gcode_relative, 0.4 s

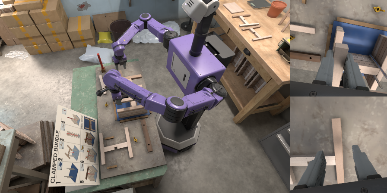R 425 -353 114, 5 -5 -100, -100 -8 -4, 50. L 534 15 229, 0 0 -100, -17 -99 0, 21. Base. Camera 567 557 1042, -19 -52 -83, -93 38 -2

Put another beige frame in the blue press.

T1 G91 G1 X4.1 Y-19.3 Z-26.0 A2.0 B1.8 C-3.9 S50.4
T2 G91 G1 X0.1 Y-0.4 Z-0.2 A0.1 B0.1 C-0.1 S0.0
